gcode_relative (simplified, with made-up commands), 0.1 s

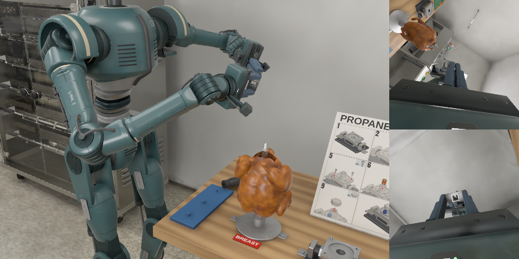R 491 57 1183, 11 98 -14, -29 -10 -95, 38. L 469 127 1203, 70 -70 -15, 31 11 94, 3. Base. Camera 955 -879 1468, -53 76 -38, 81 58 1

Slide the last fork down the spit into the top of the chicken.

T1 G91 G1 X-1.0 Y2.5 Z0.0
T2 G91 G1 X0.0 Y0.0 Z0.0 A0.0 B0.0 C0.0 S0.2
